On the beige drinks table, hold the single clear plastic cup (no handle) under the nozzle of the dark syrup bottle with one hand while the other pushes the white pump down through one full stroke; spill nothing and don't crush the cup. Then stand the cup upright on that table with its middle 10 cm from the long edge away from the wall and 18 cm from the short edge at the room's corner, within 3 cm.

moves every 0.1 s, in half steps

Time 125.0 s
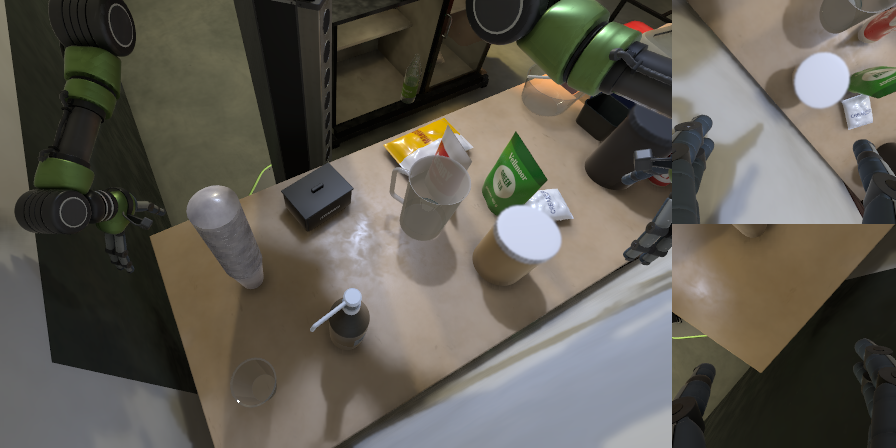C561 R390680341500600500471500404126t500425646i512574647m488574647e391595406 L619619323500600500529500596126t500575645i512426647m488426647e558562373

R499498504t500501500i500499500m500499500 L497496505
R502496500498502500500t500505500i500495500m500495500 L490504502496502501500
R506490491496506501500 L481518497492508501500
R514482477494510501500t500504500i500496500m500496500 L468536490484514503500
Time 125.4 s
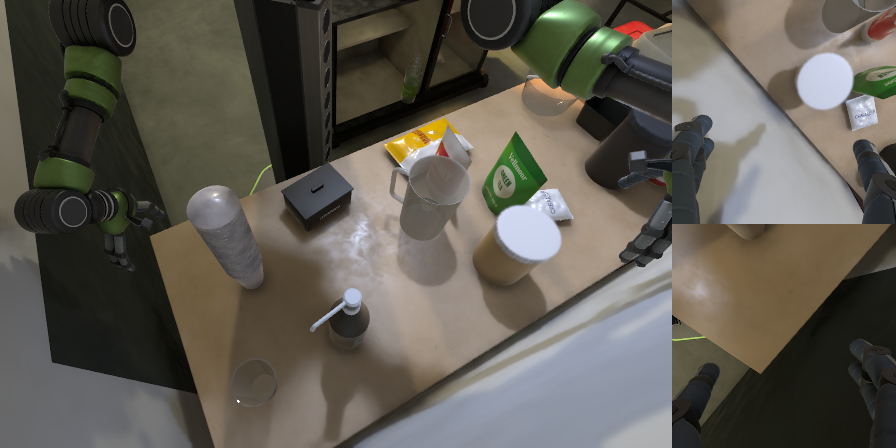C561 R391680340500600499469499405122t500430646i512569647m488569647e391595406 L617621322499600498531503595126t500575645i512426647m488426647e557564373

R518476466492514501500t500504500i500496500m500496500 L456552483478520504500
R525470457488518502500t500504500i500496500m500496500 L439564476470522505500
R530464450486522502500t500504500i500496500m500496500 L424574473467524508500
R533458445486524502500t500504500i500496500m500496500 L410576473463520509500
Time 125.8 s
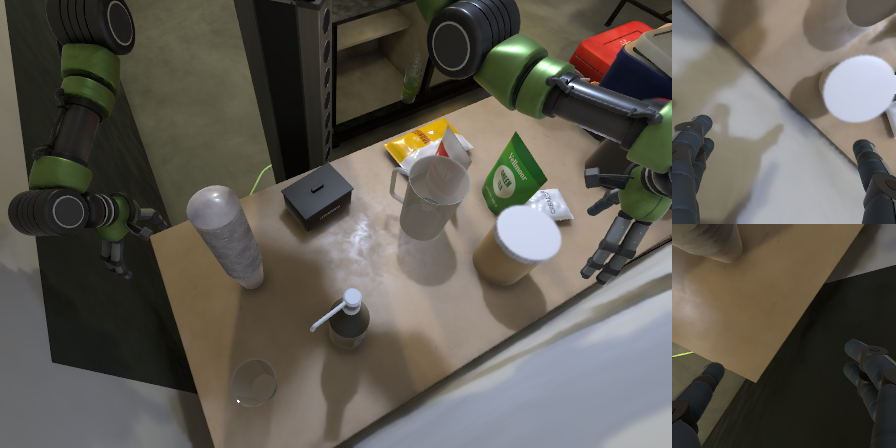C561 R395676333498600494461493408113t500434646i512565647m488565647e392593404 L609631318495599484541517590126t500575645i512426647m488426647e550580379

R535454443486526500500t500504500i500496500m500496500 L400574477463518509500
R535454443486526500500t500504499 L391566479463512509500
R533454445486526499500t500504499i500497499m500497499 L385556480465506510500
R531452446484524499500t500504500i500497500m500497500 L379546485468500512500
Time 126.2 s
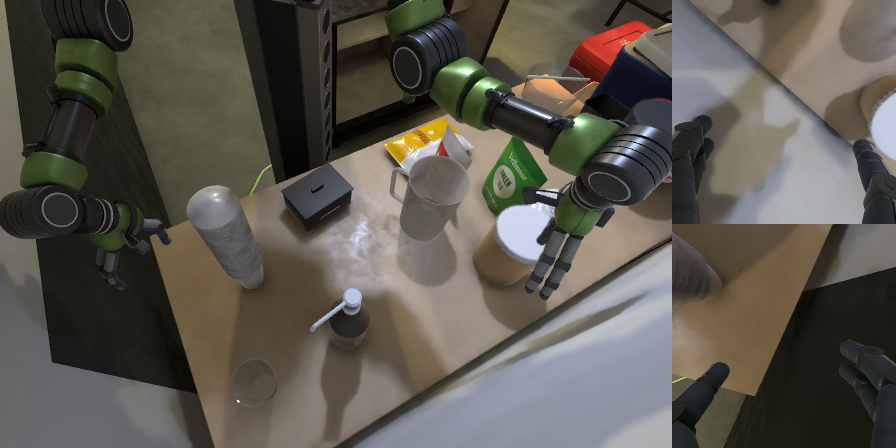C561 R401667321495599485446485417103t500440645i512560647m488560647e395589400 L588644312488591462546540579126t500575645i512426647m488426647e538597389

R532454450486524499500t500505500i500496499m500496499 L376538488472494513500
R532454452486524499500t500506500i500495500m500495500 L373530492474492513500
R531454456486524499500 L371524495476488514500
R531454458486524499500t500505500i500495500m500495500 L369520495480488516500
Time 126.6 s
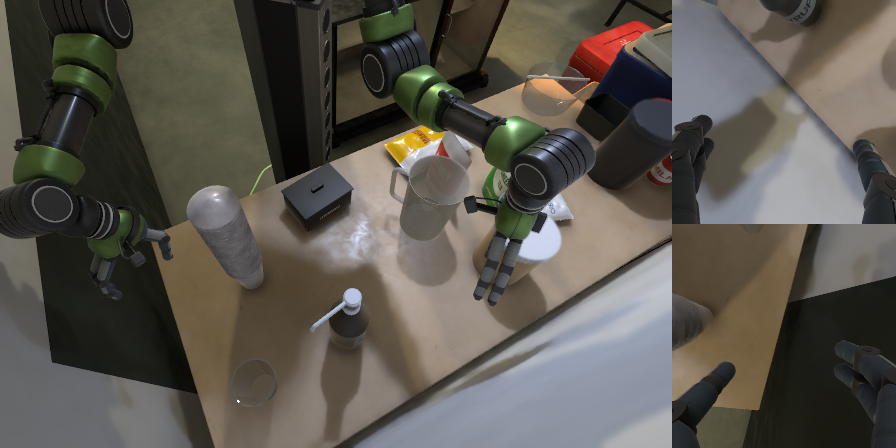C561 R406661313493598479436480426093t500445645i512555647m488555647e397586398 L569649310484584449540553575126t500575645i512426647m488426647e526608398

R531454460487522496500t500506500i500495500m500495500 L367514497483486517500
R534454461487522496500t500506500i500495500m500495500 L367510497485486517500
R534456463487522496500t500506500i500495500m500495500 L367508497487484519500
R534456465487522498500t500506500i500495500m500495500 L367506497489484518500
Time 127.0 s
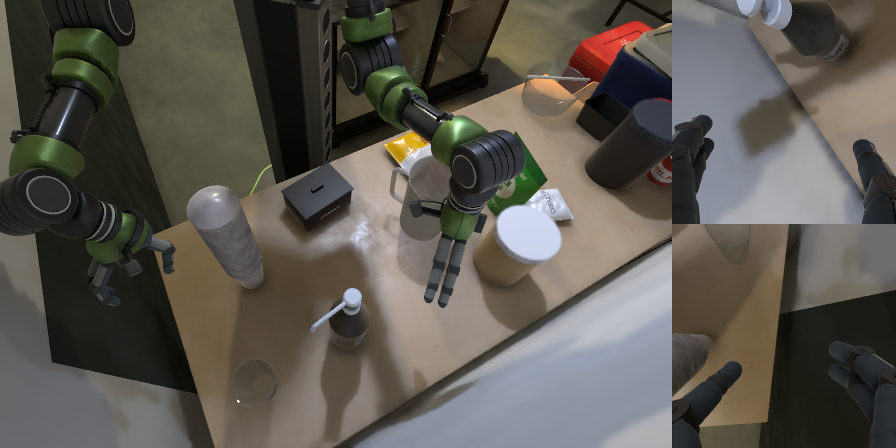C561 R413652305491596472425475439080t500452645i512549646m488549646e399584396 L543651308481577439526564572126t500575645i512426647m488426647e516614407

R537456467487522496500t500506500i500495500m500495500 L367504497491482520500
R537456469487522496500t500505500i500495500m500495500 L367502495491482520500
R537456469487524496500t500505500i500495500m500495500 L369500493494482521500
R539454471487524496500t500505500i500495500m500495500 L368498491496482523500
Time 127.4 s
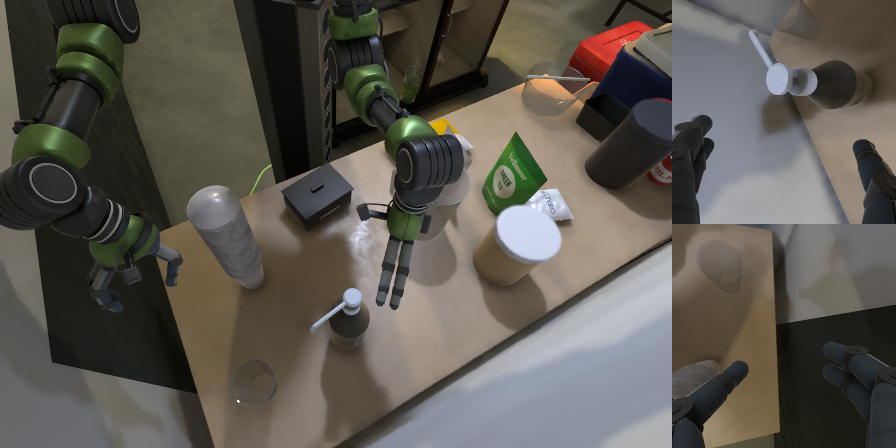C561 R419645298489594466417473452068t500458645i512544646m488544646e402583395 L521652307480572433510569571126t500575645i512426647m488426647e509617413

R540456473487522496500t500505500i500495500m500495500 L370498487498480523500
R540456475487522496500t500505500i500495500m500495500 L369498483498478525500
R542454474487522496500t500505500i500495500m500495500 L370500478499478527500
R546454475485524497500t500505500i500495500m500495500 L370504476501476528500
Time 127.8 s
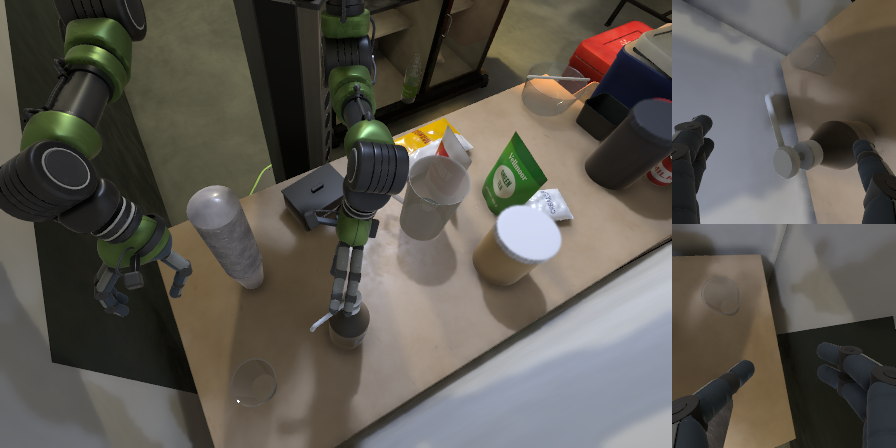C561 R427637293486591462411471465057t500464645i512538646m488538646e406581395 L498652303479568430491570571126t500575645i512426647m488426647e504618415

R549452477485524495500t500505500i500495500m500495500 L371508472501476530500
R551452479485524495500t500505500i500495500m500495500 L375512470503474530500
R549452479485524495500t500505500i500495500m500495500 L381518468504472532500
R550454483485524495500t500505500i500495500m500495500 L393524468504470534500
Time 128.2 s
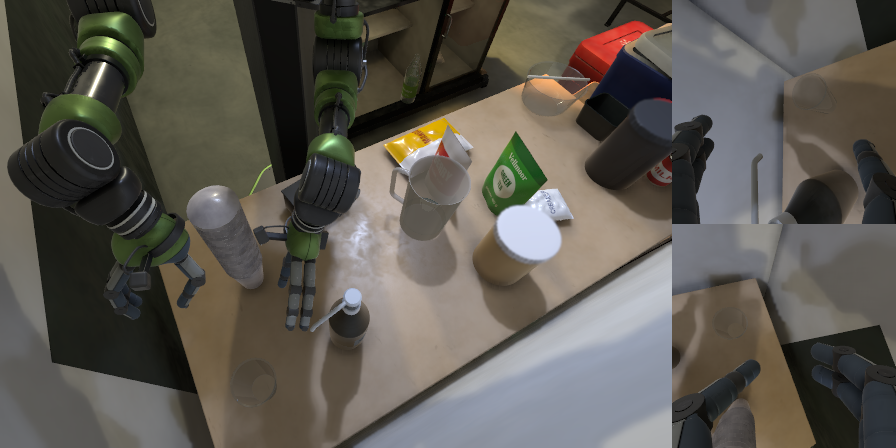C561 R435629289482588456406472481046t500470645i512533647m488533647e411580395 L477655297478566428467565569126t500575645i512426647m488426647e500617412

R549458487485522495500t500505500i500495500m500495500 L405532468506468535500
R549460491485520497500t500505500i500495500m500495500 L421538469506468535500
R547464492485518497500t500505500i500495500m500495500 L436542473506468535500
R546466494487518496500t500505500i500495500m500495500 L451546476506470533500
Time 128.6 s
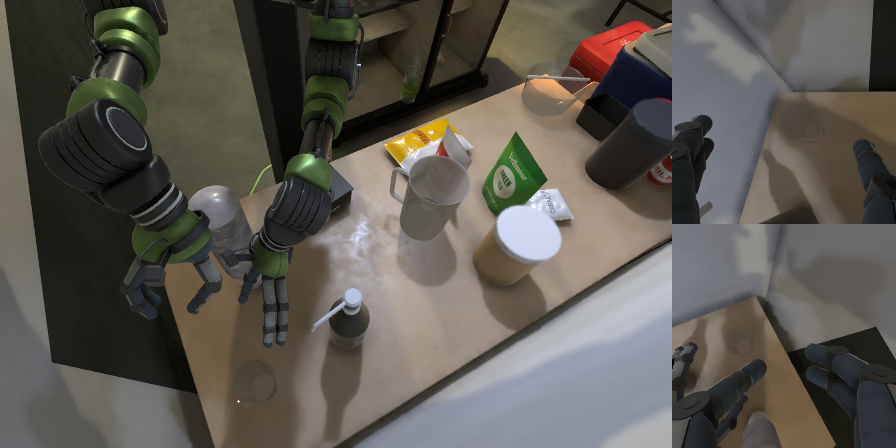C561 R443624286479585452404473494036t500475645i512528647m488528647e416580396 L465661292479565427445554563126t500575645i512426647m488426647e497616409

R542466497487518496500t500505500i500495500m500495500 L461548476506470533500
R540468499487516496500t500505500i500495500m500495500 L472550479506468533500
R538472499487514496500t500505500i500495500m500495500 L483552483508468533500
R539474501487514496500t500505500i500495500m500495500 L491554485508468533500
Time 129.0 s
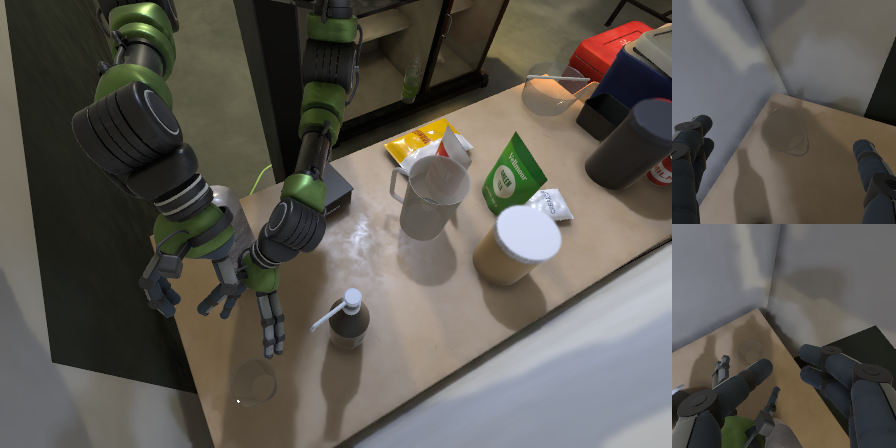C561 R451618285476581447403475506023t500481645i512522647m488522647e420580397 L459671288480564426422536551126t500575645i512426647m488426647e496615406

R539474501487514498500t500505500i500495500m500495500 L498554486508468533500
R539474501489514498500t500505500i500495500m500495500 L502554487508468533500
R537474502489512498500t500505500i500495500m500495500 L506554489508468533500
R533476502489512496500t500505500i500495500m500495500 L510550490508470531500
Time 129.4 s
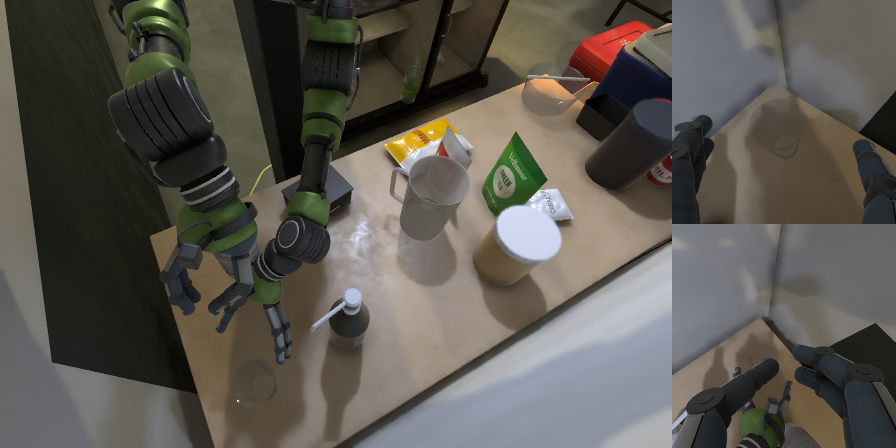C561 R458614285472578444404477516012t500487645i512516647m488516647e424579398 L459681285482564425408517536126t500575645i512426647m488426647e496614403

R529478505489510498500t500505500i500495500m500495500 L511546492507472529500
R525482504491508497500t500505500i500495500m500495500 L509538494506476523500
R521486504492506499500t500505500i500495500m500495500 L505530495505480519500
R513488504t500504500i500495500m500495500 L504520497504488513500
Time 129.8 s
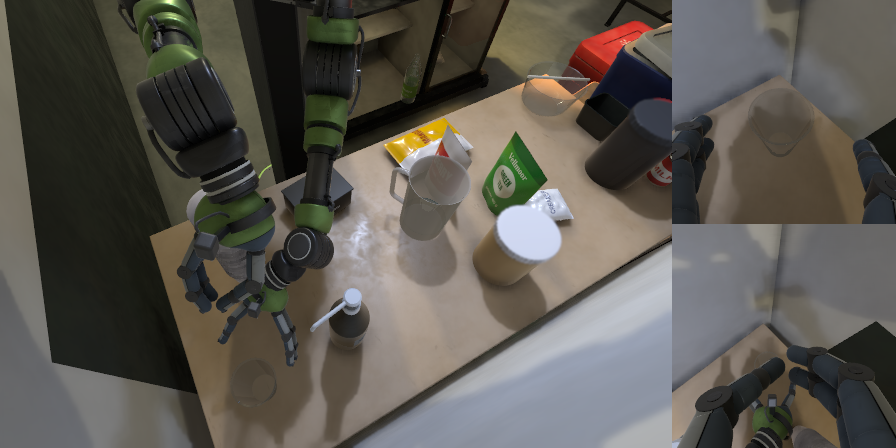C561 R462611284470576442405479522000t500493645i512510647m488510647e427579399 L461688283483564425403502523126t500575645i512426647m488426647e496612399

R505492503498504498500i500495500m500495500
R501496504i500495500m500495500 L500502502500498502500
Rt500503499i500498499m500498499
Rt500510496i500493497m500493497
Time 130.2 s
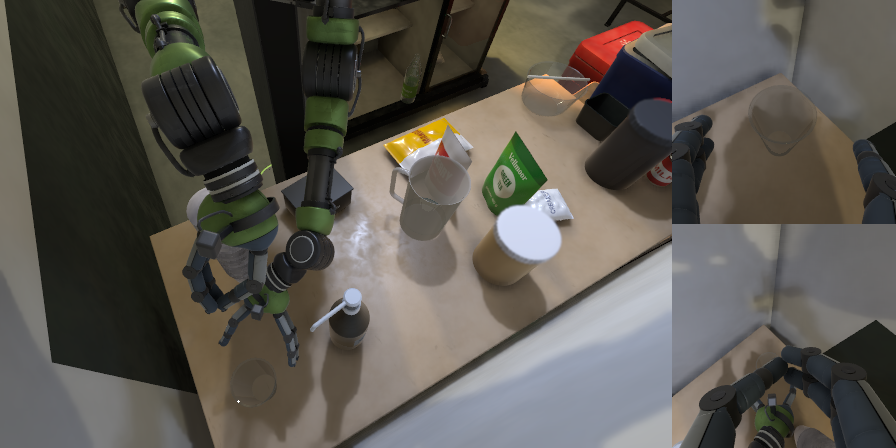C561 R463611284470576442405480523000t500495645i512506646m488506646e428579399 L461689283483565426402500522126t500575645i512426647m488426647e496611397

Rt500517491i500488494m500488494
Rt500516491i500488494m500488494
Rt500508496i500493497m500493497
R497496505t500501500i500499500m500499500 L499496504
R495496507t500498500i500501500m500501500 L499494504
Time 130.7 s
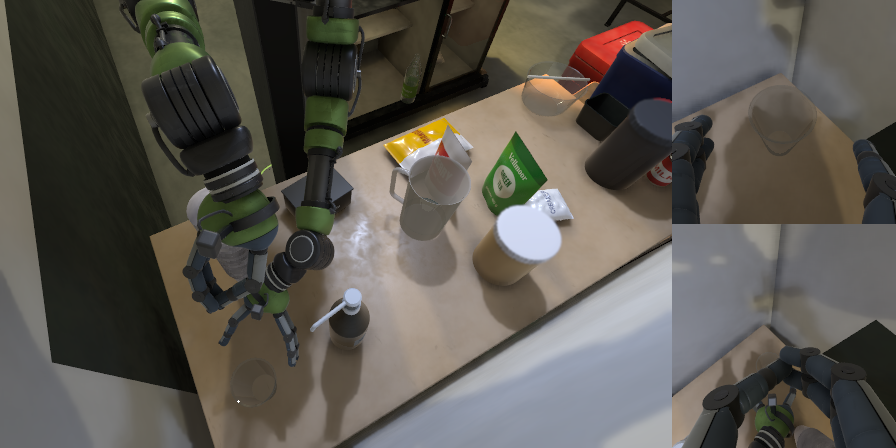C561 R463611284470576442405480523000t500499644i512505646m488505646e428579399 L461689283483565425402500522126t500575645i512426647m488426647e496611397

Rt500499500
L499494504
Ri500499500m500499500
hold
Rt500501500i500498500m500498500
hold
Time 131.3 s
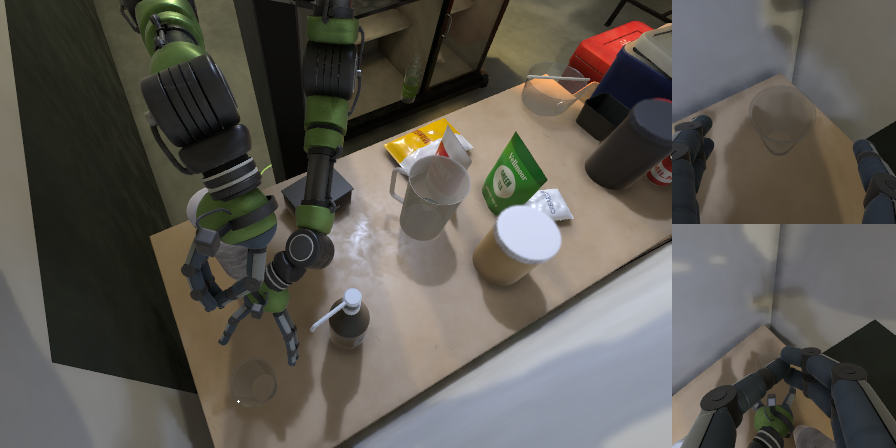C561 R463610285470576442405480523000t500497645i512506646m488506646e428579400 L461688284483565425402500522126t500575645i512426647m488426647e496612398

R499496504
Re501502496 L498496502e500510502
R499496504e501508494 Le501520508
Re503516493 Le500532512
R498494502e503518491 Le500538514
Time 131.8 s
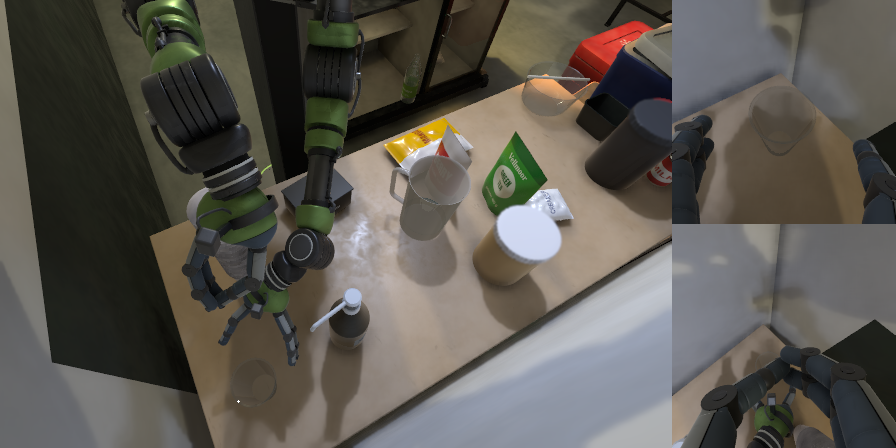C561 R463610285470576442405480523000t500497645i512505646m488505646e428581399 L461688284483565425402500522126t500575645i512426647m488426647e497615399

Re503522491 L499496504e501546516
Re504526489 Le501550518
Re504530489 Le501556516
Re504532489 Le501558516
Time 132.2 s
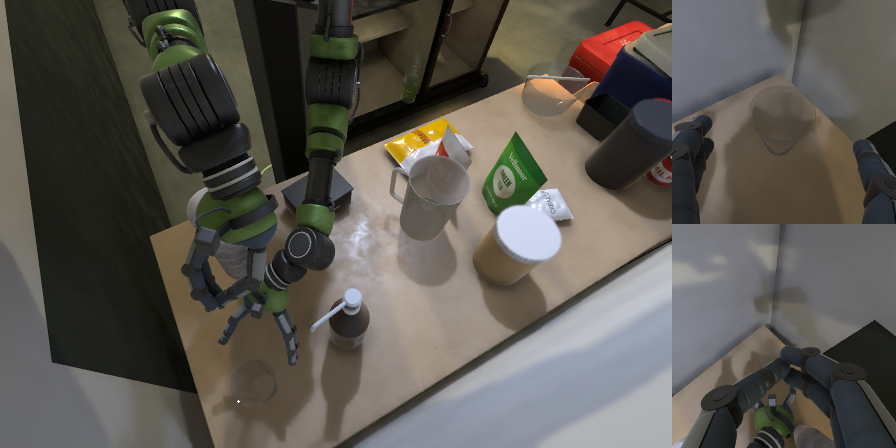C561 R463610285470576442405480523000t500497645i512505646m488505646e428586398 L461688284483565426402500522126t500575645i512426647m488426647e497623403

Re504532489 Le502558512
Re504530487 Le502556510
Re504528487 Le501556508
Re504528487 Le501554506
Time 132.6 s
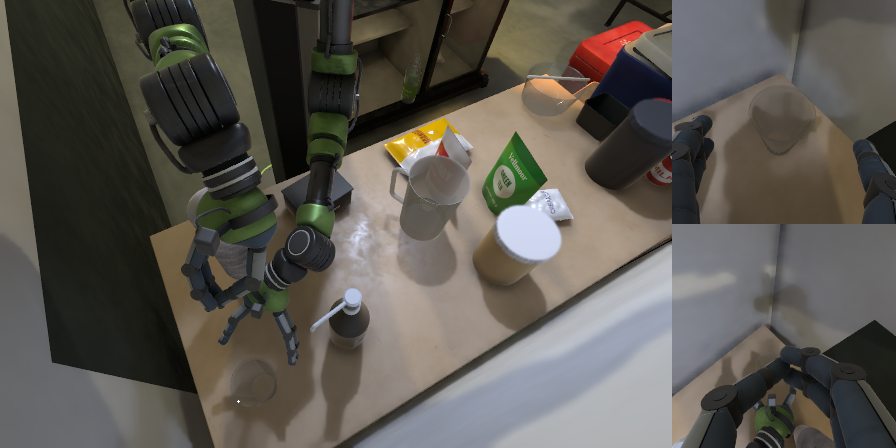C561 R463610285470576442405480523000t500497645i512505646m488505646e429592397 L461688284483565426402500522126t500575645i512426647m488426647e497634406

R499498504e504526489 Le501550504
Re504522489 L498498502e500544502
Re505518491 Le500538500
Re503514491 Le500532500
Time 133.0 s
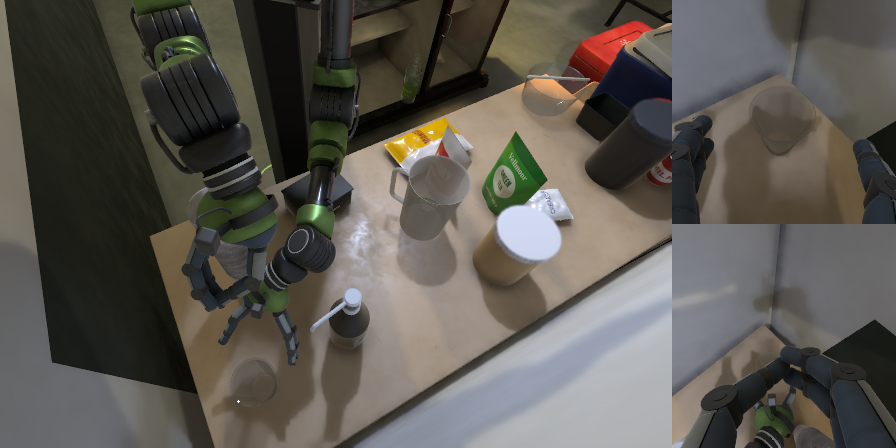C561 R463610285470576442405480523000t500497645i512505646m488505646e430597395 L461688284483565425402500522126t500575645i512426647m488426647e497642407

R498498502 L498500502
Re501506494 Le499516496
hold
hold
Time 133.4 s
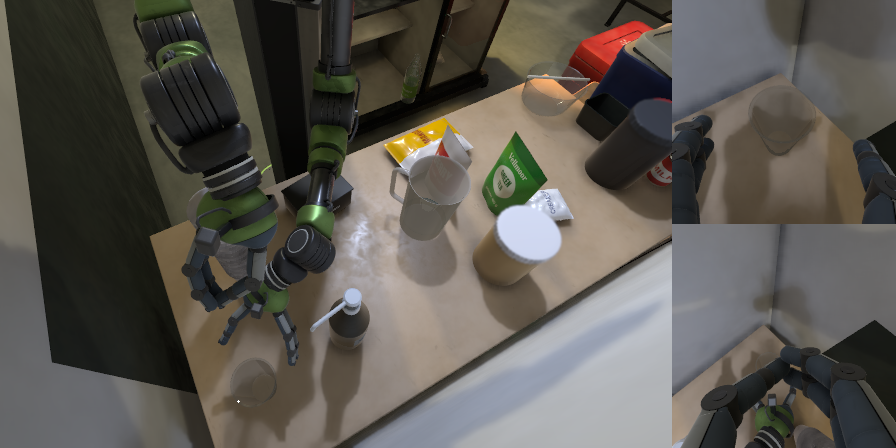C561 R463610285470576442405480523000t500497645i512505646m488505646e430599394 L461688284483565425402500522126t500575645i512426647m488426647e497646408

hold
hold
hold
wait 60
L497508494t500497500i500504500m500504500
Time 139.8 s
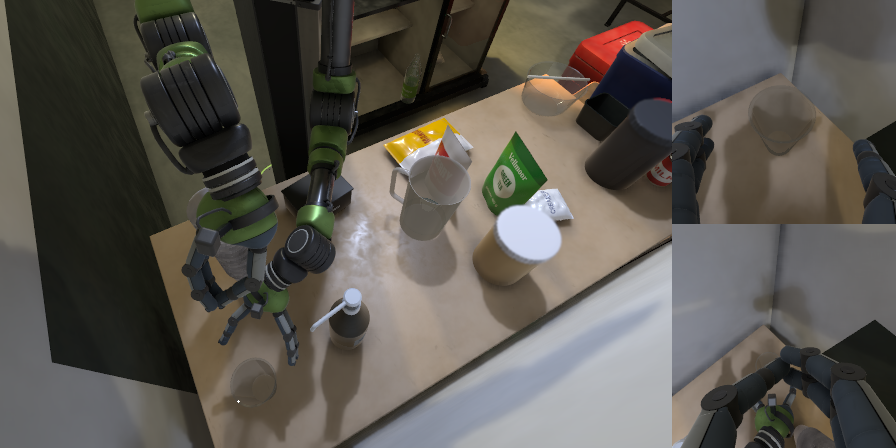C561 R463610285470576442405480523000t500497645i512505646m488505646e430599394 L461688284483565425402500522126t500575645i512426647m488426647e497646408

L495522485t500495500i500505500m500505500
L493538471t500495500i500505500m500505500
L491548463t500495500i500504500m500504500
L490558455t500495500i500505500m500505500
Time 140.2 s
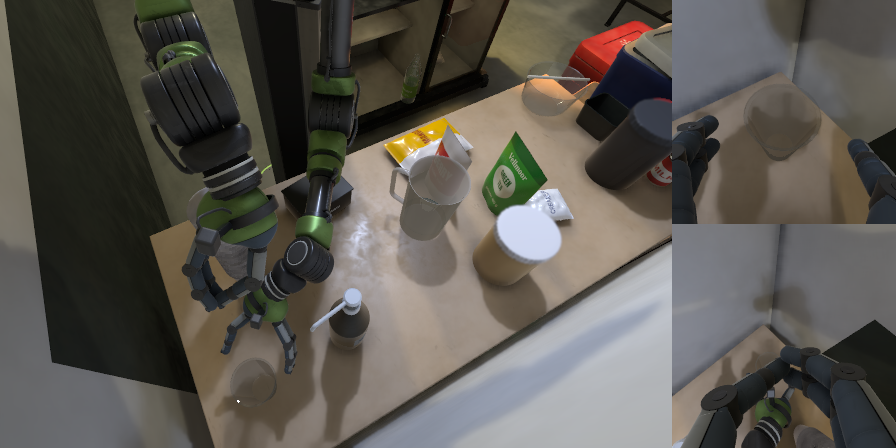C561 R463610285470576442405480523000t500497645i512505646m488505646e430599394 L460694279483565426402500522120t500569646i512432647m488432647e497644402

L489562451t500498500i500500499m500500499
L490558455t500496501i500503501m500503501
L491546463t500499500i500501500m500501500
L493532475t500497501i500503501m500503501
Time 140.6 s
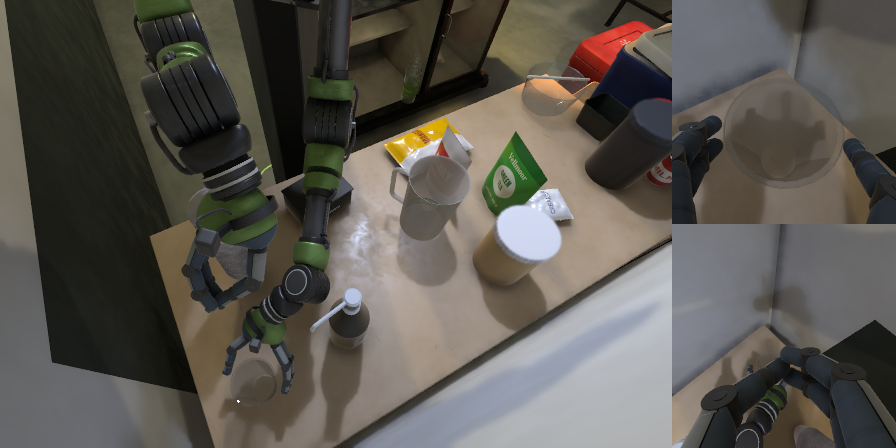C561 R463610285470576442405480523000t500497645i512505646m488505646e430599394 L459705271483564425402500522113t500565646i512435647m488435647e495637389

L495520485t500497501i500503501m500503501
L499510494
Lt500498500i500502500m500502500
hold
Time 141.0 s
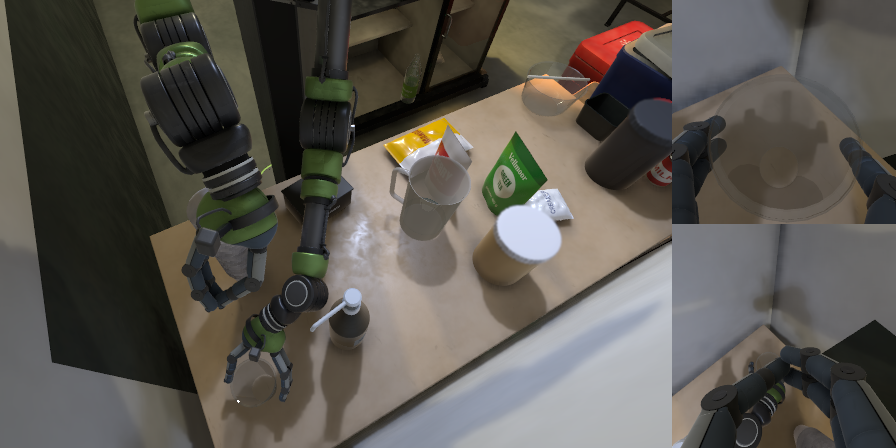C561 R463610285470576442405480523000t500497645i512505646m488505646e430599394 L458708268483564425402500522108t500563647i512438648m488438648e494633384

hold
Lt500502499i500499499m500499499
Lt500503499i500497499m500497499
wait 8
Li500501500m500501500
Lt500496500i500505500m500505500
hold
Lt500496500i500505500m500505500
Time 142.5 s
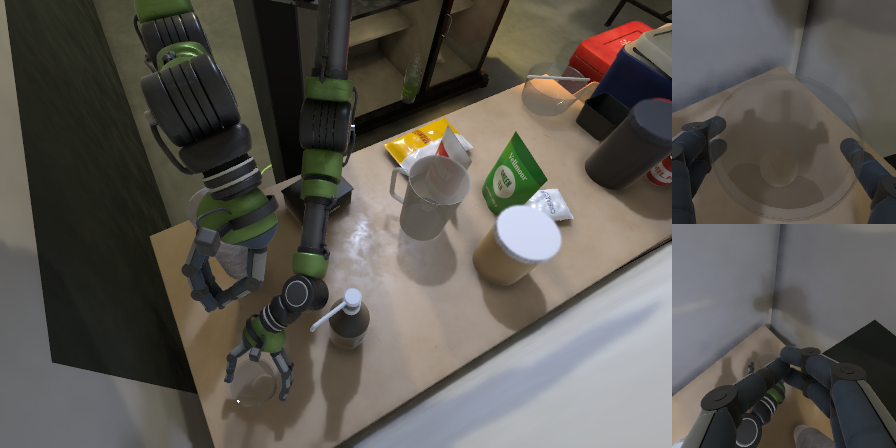C561 R463610285470576442405480523000t500497645i512505646m488505646e430599394 L459708268483565425402500522104t500561646i512440647m488440647e494633384

Lt500496500i500505500m500505500
Lt500496500i500505500m500505500
Lt500496500i500505500m500505500
Lt500496500i500505500m500505500
Lt500496500i500505500m500505500
Lt500496500i500505500m500505500
Lt500496500i500505500m500505500
Lt500496500i500505500m500505500
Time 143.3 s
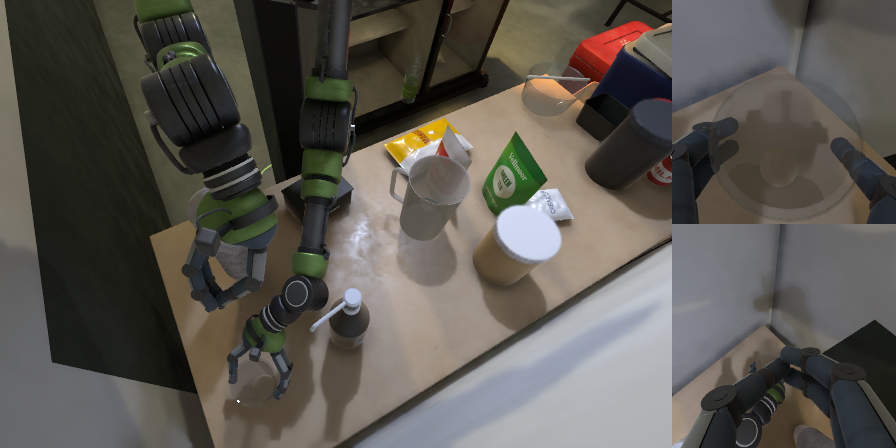C561 R463610285470576442405480523000t500497645i512505646m488505646e430599394 L459708268483565425402500522086t500553646i512450646m488450646e494633384

Lt500496500i500505500m500505500
Lt500496500i500505500m500505500
Lt500496500i500505500m500505500
Lt500496500i500505500m500505500
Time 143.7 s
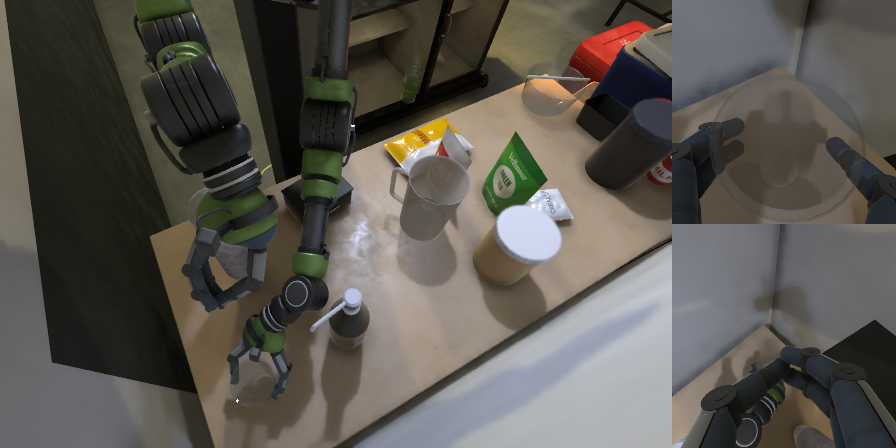C561 R463610285470576442405480523000t500497645i512505646m488505646e430599394 L459708268483565425402500522076t500548646i512456646m488456646e494633384

Lt500496500i500505500m500505500
Lt500501500i500505500m500505500
Lt500499500i500501500m500501500
Lt500495500i500503500m500503500
Li500501500m500501500
Lt500494500i500502500m500502500
Li500504500m500503500
Lm500504500
hold
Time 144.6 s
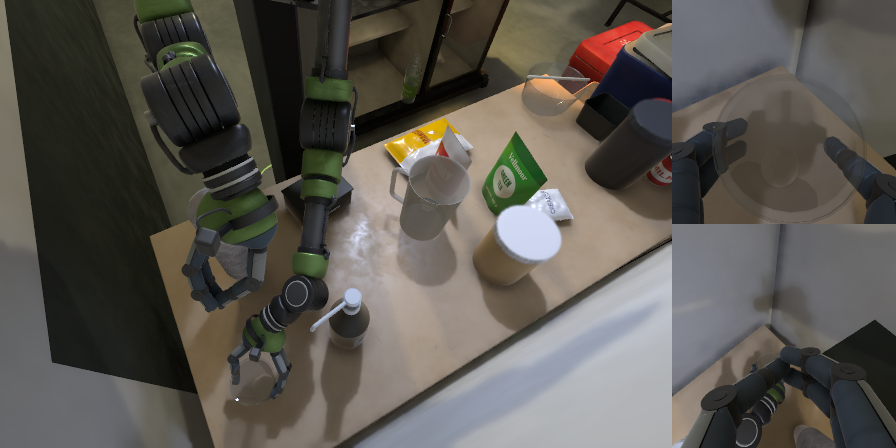C561 R463610285470576442405480523000t500497645i512505646m488505646e430599394 L459708268483565425402500522070t500546646i512459647m488459647e494633384

hold
hold
R509508506498502498500 L501492506498496500500
R522516510497504494500 L505486507498490500500
R542532517496506491500 L512476512500482500500
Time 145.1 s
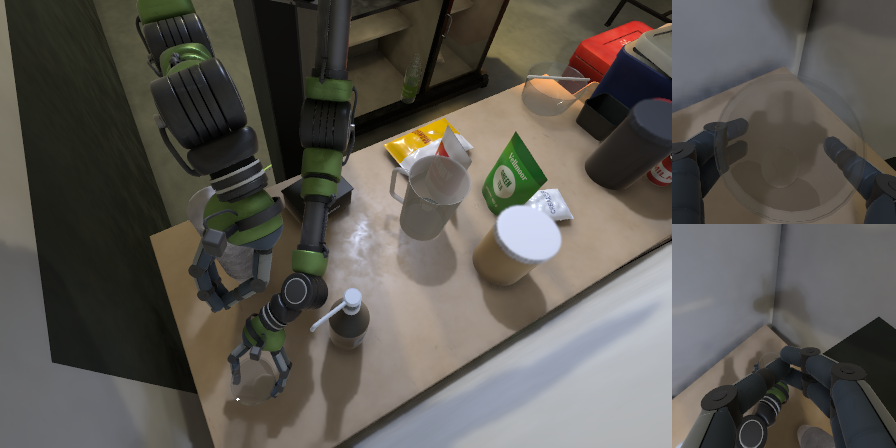C561 R464611285470576442405481524000t500497645i512505646m488505646e431600395 L459707269485564425402500520069t500546646i512459647m488460647e494634385

R556540520495508485500 L519466515500476500500
R572552526495510481500 L522458520500470500500
R580558526494512479500 L526454522500466500500
R585562530494512477500 L527450524500464498500
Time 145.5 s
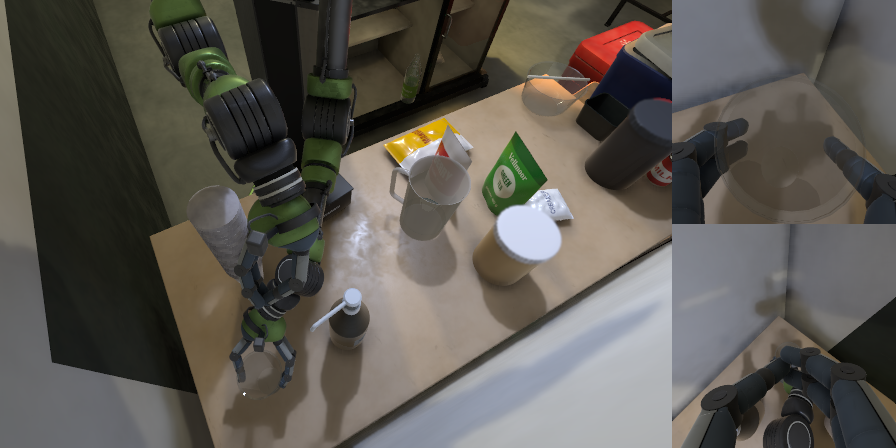C561 R476620288474577441405491530000t500497645i512505646m488505646e434604399 L463701271497565424400500504069t500546646i512459647m488460647e495640396

R585562530492512477500 L529450525498464498500
R583562530492512477500 L529450527498464500500
R581560530492510477500 L529452527498464500500
R577558531492510477500 L529454527500466500500
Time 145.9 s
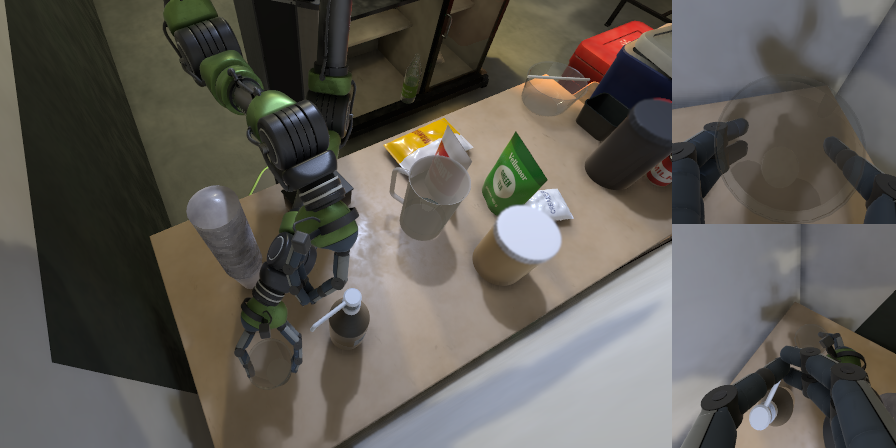C561 R492632293481577439408507537000t500497645i512505646m488505646e439607404 L469692276515564425402500480069t500546646i512459647m488460647e494645405

R572556530492508477500 L527456526500468500500
R566550527494506479500 L527460524500470500500
R557542524495504483500 L524466522498474500500
R544534521496504487500 L519472517498480498500
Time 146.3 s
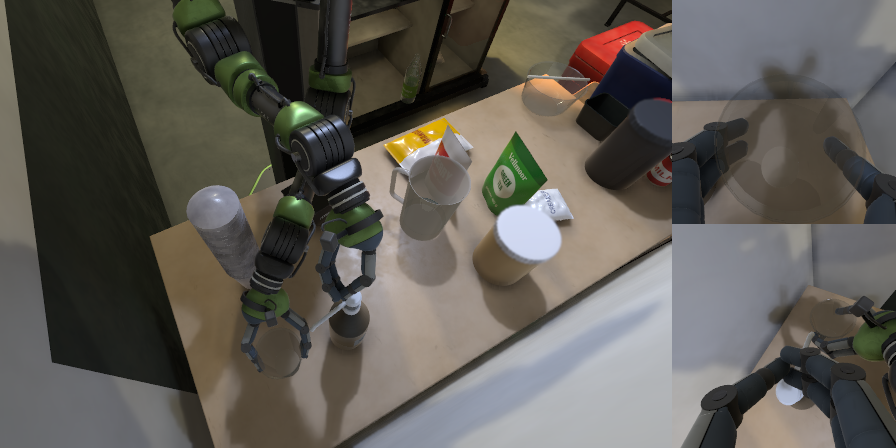C561 R504641297488577437411519541000t500497645i512505646m488505646e442609408 L474686280528564429407500464069t500545646i512459647m488460647e494646410

R533526516496502489500 L515478514500484498500
R518514511 L510486508
L505492505500494500500
hold
